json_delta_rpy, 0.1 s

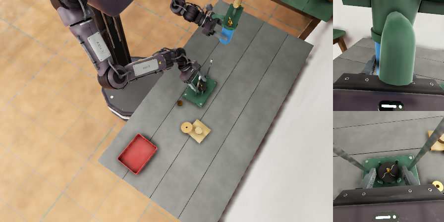R 517 -1 834, 70 1 -71, 0 -100 0, 65. L 497 268 944, 95 18 -25, 19 -98 0, 57. Base. Camera 697 -558 1974, -20 28 -94, 83 56 -1

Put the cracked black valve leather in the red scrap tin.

{"right": {"position": {"x": 0.8, "y": -0.1, "z": -1.4}, "grip": 0.53}, "left": {"position": {"x": -0.2, "y": 0.3, "z": 0.0}, "grip": 0.36}}
